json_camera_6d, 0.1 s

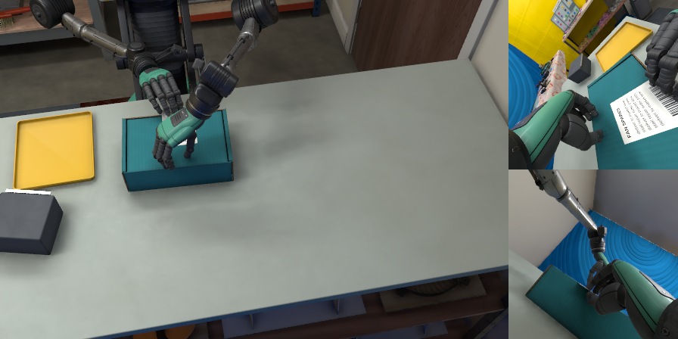R -187 -145 1322, 43 90 -6, 24 -18 -95, 2, tips 16 41 122, 21 58 124, 5 58 124, -12 63 121, -27 57 109. L -171 -31 1223, 2 70 71, 95 -23 21, 25, tips 15 -27 124, 21 -67 125, 4 -67 125, -13 -68 122, -27 -70 109. Base. Camera 1885, 1 -57 -82
{"right": {"position": [-0.187, -0.145, 1.322], "rotation": [0.874, -0.391, 0.290, 0.236, -0.180, -0.955], "gripper": 0.002, "thumb": [0.016, 0.041, 0.122], "index": [0.021, 0.058, 0.124], "middle": [0.005, 0.058, 0.124], "ring": [-0.012, 0.063, 0.121], "little": [-0.027, 0.057, 0.109]}, "left": {"position": [-0.171, -0.031, 1.223], "rotation": [-0.314, -0.671, 0.672, 0.949, -0.234, 0.210], "gripper": 0.025, "thumb": [0.015, -0.027, 0.124], "index": [0.021, -0.067, 0.125], "middle": [0.004, -0.067, 0.125], "ring": [-0.013, -0.068, 0.122], "little": [-0.027, -0.070, 0.109]}, "base": [0.000, 0.000, 0.000]}

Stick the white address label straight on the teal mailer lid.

{"right": {"position": [-0.187, -0.143, 1.321], "rotation": [0.874, -0.391, 0.289, 0.236, -0.178, -0.955], "gripper": 0.000, "thumb": [0.016, 0.046, 0.121], "index": [0.021, 0.053, 0.124], "middle": [0.005, 0.056, 0.124], "ring": [-0.012, 0.063, 0.121], "little": [-0.027, 0.056, 0.109]}, "left": {"position": [-0.173, -0.028, 1.227], "rotation": [-0.313, -0.674, 0.669, 0.950, -0.228, 0.215], "gripper": 0.020, "thumb": [0.016, -0.032, 0.124], "index": [0.022, -0.067, 0.125], "middle": [0.004, -0.067, 0.125], "ring": [-0.013, -0.068, 0.122], "little": [-0.027, -0.070, 0.109]}, "base": [0.000, 0.000, 0.000]}
